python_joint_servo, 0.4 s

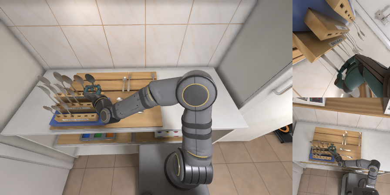R joints 3 30 69 123 25 -58 -134, 411 400 183, 100 6 -1, -6 100 -3, 0, tips 15 31 90, 15 47 92, 6 37 55. Torso joints 451. Base. Head -2 53. Camera 14 157 595, 60 -2 -80, -3 -100 0
arm.servo_j([0.054, 0.521, 1.210, 2.154, 0.440, -1.004, -2.346])
arm.gripper.move(0.000)
arm.move_thumb(0.015, 0.031, 0.090)
arm.move_index(0.015, 0.047, 0.092)
arm.move_middle(0.006, 0.037, 0.055)
torso.move(0.451)
base.move(0.000, 0.000, 0.000)
head.move(-0.034, 0.927)

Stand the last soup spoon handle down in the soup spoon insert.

arm.servo_j([0.044, 0.535, 1.199, 2.155, 0.439, -1.008, -2.341])
arm.move_thumb(0.015, 0.033, 0.089)
arm.move_index(0.015, 0.044, 0.090)
